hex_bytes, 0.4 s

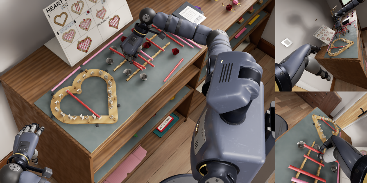R 61 1543 1201, 3 100 1, -67 3 -74, 0, tips 15 37 124, 16 55 125, 7 45 62, -10 42 56, -22 41 51. L -271 1373 685, 8 91 40, -8 40 -91, 96, tips 15 12 123, 21 -106 124, 4 -106 125, -13 -107 122, -28 -104 102. Camera 1621, 5 83 56, 100 -5 0

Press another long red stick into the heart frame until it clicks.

838CDA7EC7E97E77FCFF7800800800800800800800800800800800800800800800800801800800800800000800800800800800800800800800800800800800800800
